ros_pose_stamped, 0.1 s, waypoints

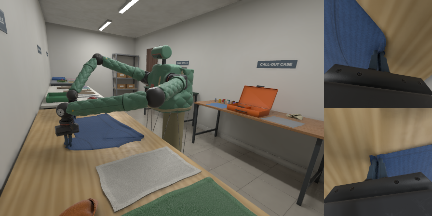R 812 -311 814, 1 0 -100, -100 0 -1, 5. L 945 190 814, 0 0 -100, 100 1 0, 5. Base. Camera 1086 1146 1264, -65 -72 -24, -75 66 6
right_pose: {position: {x: 0.8116, y: -0.3113, z: 0.8145}, orientation: {x: -0.706, y: 0.708, z: -0.003, w: 0.001}}
right_gripper: {position: 0.0052}
left_pose: {position: {x: 0.9454, y: 0.1903, z: 0.8143}, orientation: {x: 0.705, y: 0.709, z: 0.000, w: 0.002}}
left_gripper: {position: 0.0050}
base: {forward: 0.0000, left: 0.0000, turn_left: 0.000}

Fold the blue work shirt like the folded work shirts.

right_pose: {position: {x: 0.8100, y: -0.3122, z: 0.8108}, orientation: {x: -0.706, y: 0.708, z: -0.001, w: -0.001}}
right_gripper: {position: 0.0066}
left_pose: {position: {x: 0.9441, y: 0.1910, z: 0.8097}, orientation: {x: 0.706, y: 0.708, z: -0.001, w: 0.001}}
left_gripper: {position: 0.0065}
base: {forward: 0.0004, left: 0.0000, turn_left: 0.000}
